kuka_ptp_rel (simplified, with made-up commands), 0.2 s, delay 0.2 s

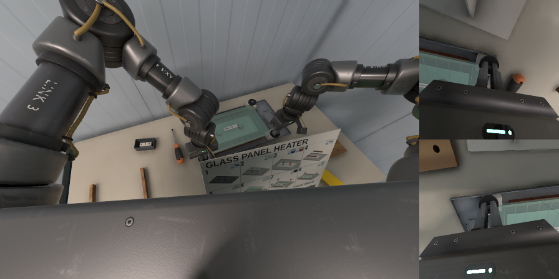R joints 93 49 -111 114 -72 -6 131, 451 -338 902, 0 0 -100, -38 92 0, 8. L joints 103 -9 -123 119 -53 -4 -130, 347 9 902, 0 0 -100, -30 95 0, 8. Torso joints 775. Base. Camera 117 -4 1453, 49 -3 -87, -6 -100 0

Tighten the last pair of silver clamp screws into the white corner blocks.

R: PTP_REL {A1 0.67, A2 0.00, A3 -1.09, A4 0.16, A5 0.75, A6 0.14, A7 -23.21}
R: GRIP(22.7)
L: PTP_REL {A1 -1.40, A2 0.59, A3 1.62, A4 -0.16, A5 -2.41, A6 -0.40, A7 23.63}
L: GRIP(22.6)
